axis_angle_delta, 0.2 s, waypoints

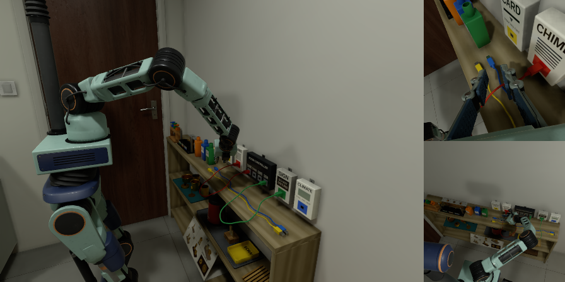R 588 29 94, 23 72 -66, 95 -30 1, 28. Base. Camera 113 -924 501, 39 88 -28, 91 -41 0

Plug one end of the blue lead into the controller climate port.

position: 0.0 0.7 -2.2; rotation: -0.13 0.04 0.99 4.4
base: 0.0 0.0 0.0
